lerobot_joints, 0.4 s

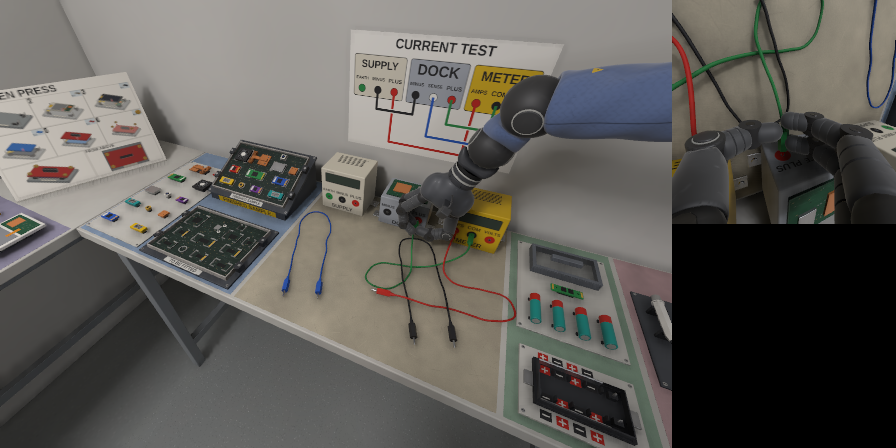R joints 110 21 -110 108 -49 15 90, 701 128 38, -1 39 -92, -2 92 39, 0, tips 0 -14 159, 15 5 160, -15 12 161. Torso joints 565. Camera 131 36 530, 67 36 -65, 47 -88 0
{"j1.pos": 110.4, "j2.pos": 21.5, "j3.pos": -110.3, "j4.pos": 108.3, "j5.pos": -48.5, "j6.pos": 14.9, "j7.pos": 90.4, "grip.pos": 0, "thumb_x.pos": 0.0, "thumb_y.pos": -13.6, "thumb_z.pos": 158.8, "index_x.pos": 15.2, "index_y.pos": 5.5, "index_z.pos": 160.3, "middle_x.pos": -15.2, "middle_y.pos": 12.4, "middle_z.pos": 160.8, "t1.pos": 565.1}

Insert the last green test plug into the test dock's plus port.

{"j1.pos": 110.8, "j2.pos": 21.0, "j3.pos": -111.1, "j4.pos": 106.7, "j5.pos": -48.0, "j6.pos": 16.0, "j7.pos": 89.7, "grip.pos": 0, "thumb_x.pos": 0.0, "thumb_y.pos": 8.3, "thumb_z.pos": 142.7, "index_x.pos": 15.2, "index_y.pos": -13.0, "index_z.pos": 147.5, "middle_x.pos": -15.2, "middle_y.pos": -6.5, "middle_z.pos": 148.7, "t1.pos": 563.2}
